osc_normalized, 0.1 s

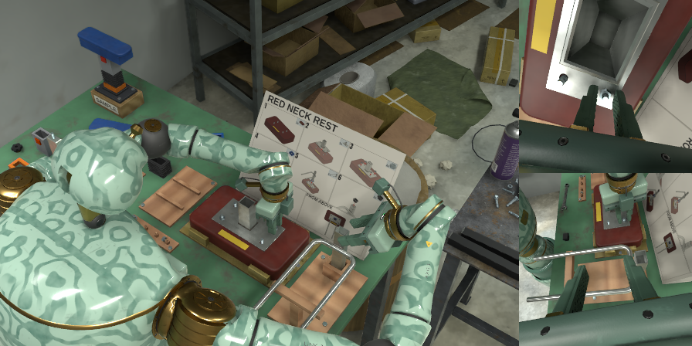R 470 -296 261, -7 74 -67, 100 9 -1, 47. L 514 -62 69, 0 -1 -100, 99 15 0, 21. Base. Camera -290 -664 1298, 54 44 -72, 61 -79 -2

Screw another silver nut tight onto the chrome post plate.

[0.000, 0.000, 0.000, 0.000, 0.000, 0.000, 0.15, 0.000, 0.000, 0.000, 0.000, 0.000, 0.000, 0.62, 0.000, 0.000, 0.000]
